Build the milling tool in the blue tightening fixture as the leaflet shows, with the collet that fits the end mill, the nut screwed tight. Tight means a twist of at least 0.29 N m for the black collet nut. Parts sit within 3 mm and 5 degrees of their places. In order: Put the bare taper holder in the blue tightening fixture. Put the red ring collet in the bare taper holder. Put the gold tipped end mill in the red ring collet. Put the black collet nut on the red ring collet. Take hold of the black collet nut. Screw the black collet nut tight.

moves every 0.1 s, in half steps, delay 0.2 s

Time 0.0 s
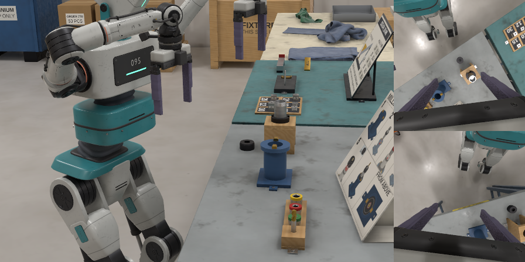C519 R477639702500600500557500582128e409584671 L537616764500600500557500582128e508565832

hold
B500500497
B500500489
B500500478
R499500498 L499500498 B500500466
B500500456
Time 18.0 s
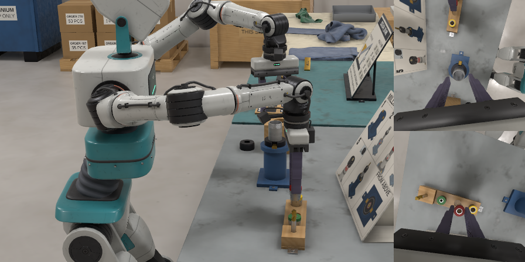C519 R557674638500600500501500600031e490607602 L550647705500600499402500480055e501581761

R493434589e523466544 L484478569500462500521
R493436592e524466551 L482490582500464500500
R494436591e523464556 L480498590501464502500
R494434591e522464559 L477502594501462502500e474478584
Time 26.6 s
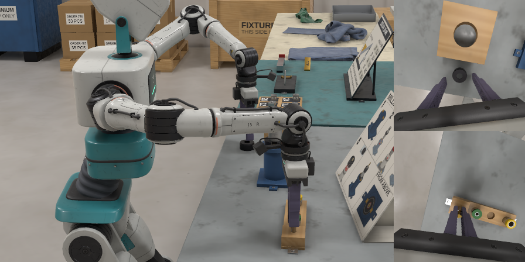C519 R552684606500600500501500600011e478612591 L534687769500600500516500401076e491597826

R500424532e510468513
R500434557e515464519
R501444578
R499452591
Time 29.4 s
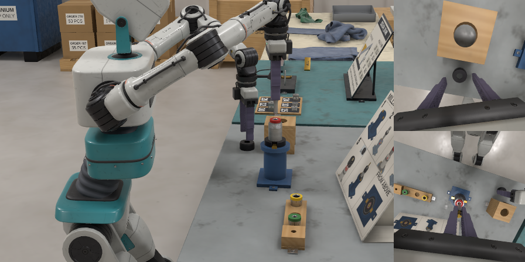C519 R551635702500600500501500600011e503584647 L534687769500600500516500401076e491597826

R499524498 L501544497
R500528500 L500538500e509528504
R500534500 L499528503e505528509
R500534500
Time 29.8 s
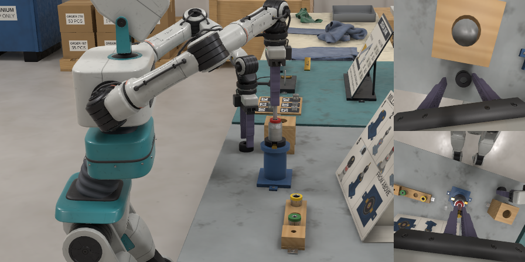C519 R550640702500600500501500600011e503586645 L534694769500600500516500401076e493600826

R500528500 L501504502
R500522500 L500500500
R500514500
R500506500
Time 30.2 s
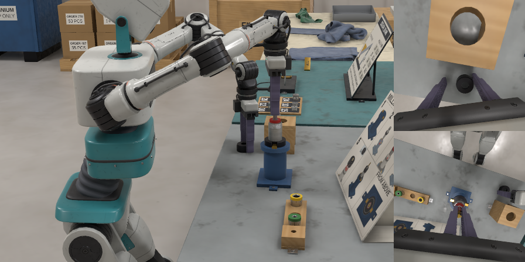C519 R550647702500600500501500600011e505588643 L534697769500600500516500401077e494604827

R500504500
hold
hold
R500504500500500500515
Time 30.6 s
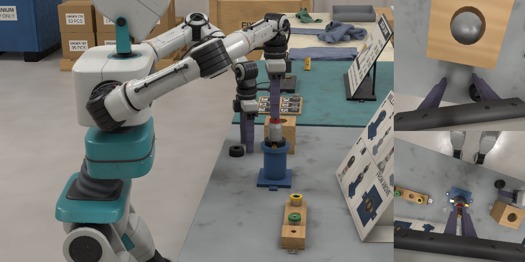C519 R550648702500600500501500600011e505589643 L534697769500600500516500401076e494604826

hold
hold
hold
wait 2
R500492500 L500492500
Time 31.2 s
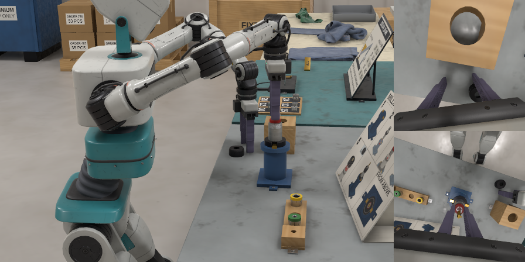C519 R550649702500600500501500600026e505589643 L534698769500600500516500401076e494604826

R500478500 L500478500
R497452499 L494454494
R495424496e484468516 L486430483
R486414483e477462504 L477418467
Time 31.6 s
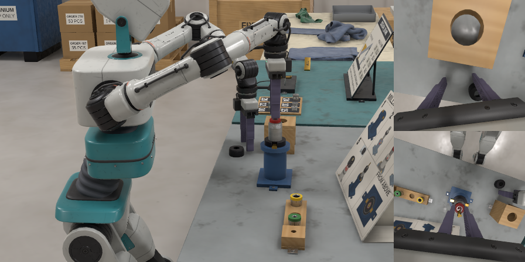C519 R551647702500600500501500600026e505589643 L534695769500600500516500401076e494603827

R469420462e473464476 L464420454
R455442441e468472444 L461458448
R444468426e464484421 L465516455
R439488422499500503540e460496410 L478550469
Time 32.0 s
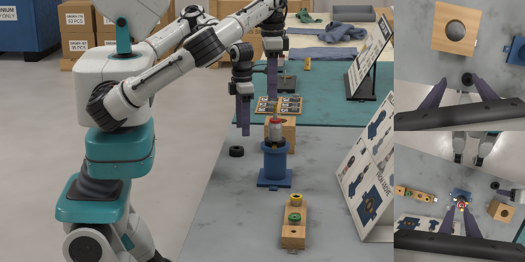C519 R547630698501600500501500600026e500581642 L529679762500600500516500401076e491595825

R437500418499500503540e457504409 L490548487
R436504417498500501540e454510411 L498530497
R435504418498500501540e450516416 L500514500
R435504419499500503540e446520422
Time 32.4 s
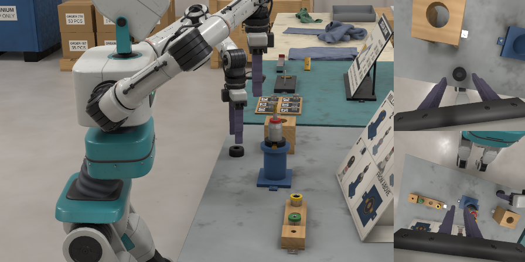C519 R535626681501600500501500600026e491580623 L524685755500600501516501401076e495596821

R436504417499500503534e442524427
R437504418 L500498500
R439502422
R449502435e446524450
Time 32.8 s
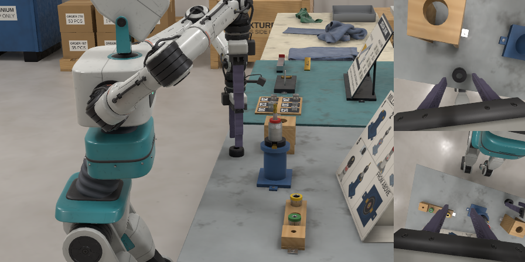C519 R521626663501600500501500600066e479584605 L524687755500600500516500401076e496597821

R464502454e454510468
R479502475e470502485
hold
R499500498
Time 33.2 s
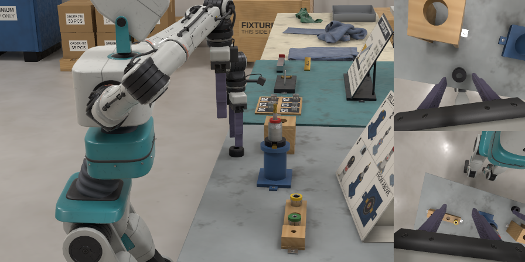C519 R510627649501600500501500600076e468589594 L524687755500600500516500401076e496597821

hold
hold
L500512500
L500524500
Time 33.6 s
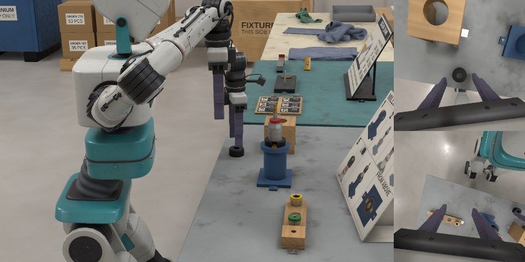C519 R509627648500600500501500600076e467589593 L524687755500600500516500401076e496597821

L500538500
L502544499
L503538501
L500526500
